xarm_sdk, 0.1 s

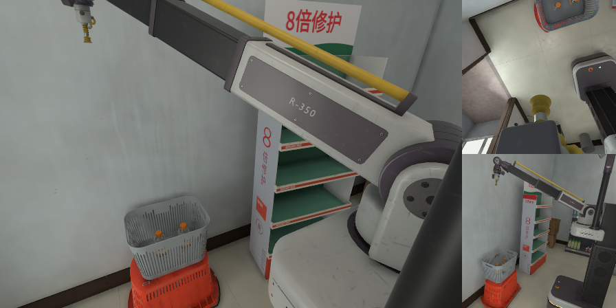R 837 406 1352, 6 5 -100, -7 -100 -5, 40. Camera -83 390 1362, 80 -42 -43, -46 -89 1
arm.set_servo_cartesian([837.1, 405.8, 1352.0, -176.9, -3.3, -4.5])
arm.set_gripper_position(850)

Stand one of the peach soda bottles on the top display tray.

arm.set_servo_cartesian([839.4, 385.5, 1295.8, -173.5, -7.9, -8.8])
